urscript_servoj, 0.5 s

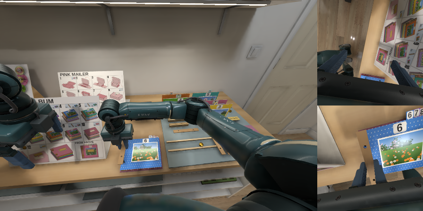R joints 73 9 -81 92 -107 97 -84, 418 29 77, 0 -1 -100, -27 -96 1, 19. L joints 134 46 -127 117 -72 82 134, 401 233 222, 5 16 -99, 96 -27 0, 108. Torso joints 370. Base. Camera 111 -29 511, 75 -27 -61, -34 -94 0
servoj([1.2679, 0.1650, -1.4052, 1.6018, -1.8708, 1.6956, -1.4737]) # right
rq_move(211) # right
servoj([2.3368, 0.7972, -2.2125, 2.0428, -1.2512, 1.4304, 2.3436]) # left
rq_move(4) # left
set_torso([0.370])
set_base([0.000, 0.000, 0.0000])

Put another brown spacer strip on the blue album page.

servoj([1.2546, 0.1650, -1.4171, 1.5945, -1.8844, 1.6798, -1.4786]) # right
rq_move(255) # right
set_base([0.000, 0.000, 0.0003])
